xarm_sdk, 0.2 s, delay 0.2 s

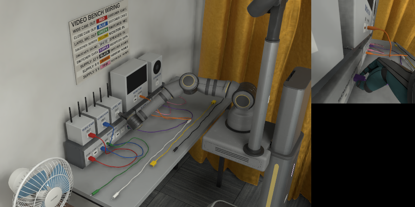R 590 173 45, 63 -6 -78, -10 -99 0, 6, tips 11 28 104, 12 55 106, 6 38 52. Base. Camera -390 1476 1174, 46 -72 -52, -85 -53 0
arm.set_servo_cartesian([590.4, 173.4, 44.9, -179.9, -39.0, -5.9])
arm.set_gripper_position(62)
arm.move_thumb(10.7, 28.2, 103.7)
arm.move_index(12.4, 55.3, 105.9)
arm.move_middle(5.8, 38.1, 52.3)
base.move(0.0, 0.0, 0.0)

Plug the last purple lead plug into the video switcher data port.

arm.set_servo_cartesian([581.9, 173.3, 52.2, -179.9, -38.9, -5.9])
arm.set_gripper_position(157)
arm.move_thumb(12.2, 19.7, 103.8)
arm.move_index(13.4, 60.4, 105.1)
arm.move_middle(5.8, 38.1, 54.3)
